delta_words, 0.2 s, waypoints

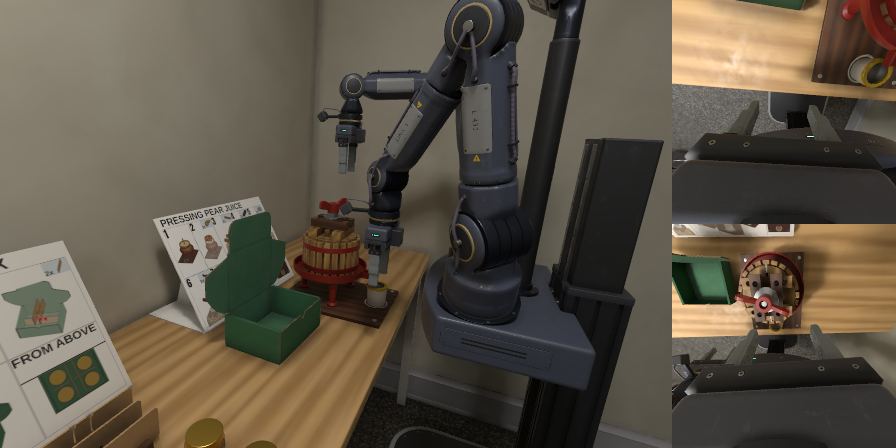R 37 89 1037, 0 100 0, 32 0 95, 75. L 114 300 749, 0 100 0, 38 0 93, 70. Base. Camera 482, 1 24 97, 100 -6 0

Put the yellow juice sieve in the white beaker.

done
